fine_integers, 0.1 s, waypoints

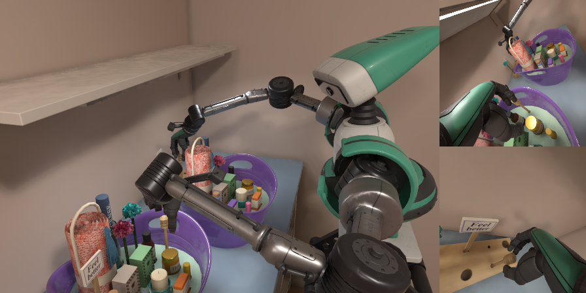R 694 -235 149, 1 0 -100, 86 -51 0, 28, tips 15 25 125, 24 69 125, 6 69 125, -10 40 66, -21 39 60. L 442 339 269, 8 -16 -98, -50 85 -18, 43, tips 15 -18 124, 24 -76 125, 6 -76 125, -10 -40 66, -21 -39 60. Base. Camera 135 889 684, 30 -88 -37, -95 -32 -2
69401,-23488,14877,27295,15527,89,2835,1538,2529,12458,2376,6851,12533,648,6877,12545,-958,3984,6600,-2127,3864,5989,44216,33911,26896,-8058,29818,-2701,4321,1477,-1760,12444,2369,-7577,12501,608,-7585,12488,-1010,-3997,6614,-2148,-3869,5976,0,0,0

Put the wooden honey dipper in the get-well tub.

69424,-23506,14600,27285,15532,108,1206,1547,3276,12459,2377,5918,12538,647,5939,12549,-962,3984,6607,-2106,3866,5998,44238,33949,26896,-8092,29777,-2733,4231,1484,-1753,12445,2367,-7587,12500,602,-7519,12481,-1013,-3997,6564,-2042,-3857,5892,21,26,-1
